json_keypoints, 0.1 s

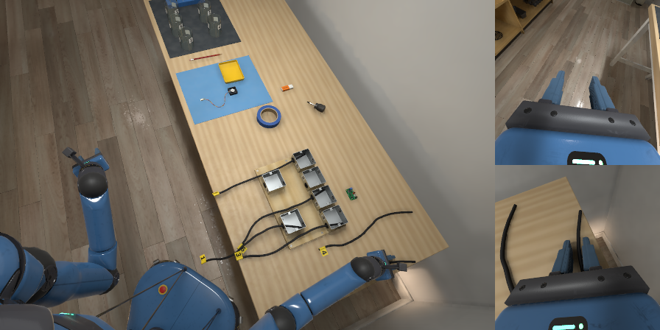R 662 -623 18, 54 -62 -57, -75 -66 0, 22. L 377 506 162, 35 74 -57, 91 -42 0, 48. Base. Camera 278 -146 1048, 38 17 -91, 51 -85 6
{"right": {"points": [596.6, -549.4, 86.7, 677.5, -609.5, 18.4, 646.0, -637.2, 18.3]}, "left": {"points": [335.7, 416.4, 230.0, 408.3, 491.3, 161.6, 346.4, 520.1, 161.5]}, "base": [0.0, 0.0, 0.000]}

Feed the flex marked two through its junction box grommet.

{"right": {"points": [596.6, -549.0, 84.9, 669.1, -616.1, 16.0, 654.1, -629.3, 16.0]}, "left": {"points": [335.9, 416.3, 230.1, 408.5, 491.2, 161.7, 346.5, 520.0, 161.6]}}
